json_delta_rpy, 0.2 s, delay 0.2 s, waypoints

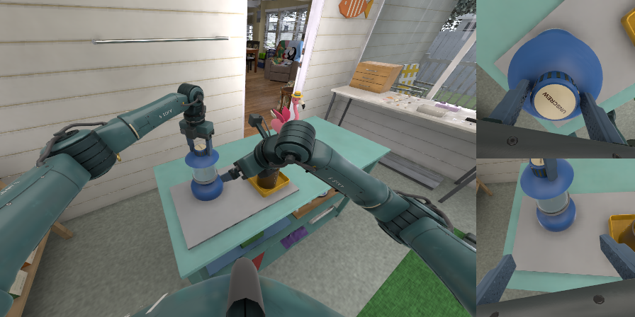R 455 7 293, 47 47 -74, 71 -70 1, 110. L 607 163 240, 0 0 -100, -33 -94 0, 67. Base. Camera 115 3 605, 77 2 -63, 3 -100 0

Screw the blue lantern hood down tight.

{"right": {"position": {"x": 0.0, "y": -0.1, "z": 0.1}, "rotation": {"roll": 0.0, "pitch": -0.3, "yaw": 0.1}}, "left": {"position": {"x": 1.2, "y": -2.4, "z": 0.2}, "rotation": {"roll": -0.1, "pitch": -0.3, "yaw": 55.9}}, "base": {"forward": -0.1, "left": 0.2, "turn_left": 0.0}}
